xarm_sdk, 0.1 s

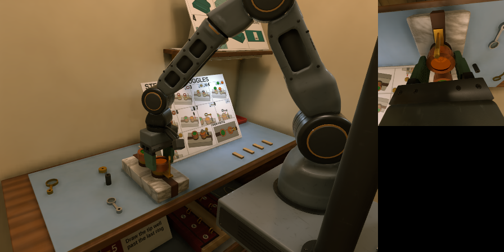R 390 221 942, 0 0 -100, -11 99 0, 54. Base. Camera -129 553 1291, 71 -60 -36, -64 -77 3
arm.set_servo_cartesian([390.4, 221.4, 942.0, -179.8, 0.0, -173.6])
arm.set_gripper_position(490)
base.move(0.0, 0.0, 0.0)

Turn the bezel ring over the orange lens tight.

arm.set_servo_cartesian([390.0, 220.2, 941.9, -179.8, 0.0, -204.6])
arm.set_gripper_position(377)
base.move(0.1, 0.0, 0.0)
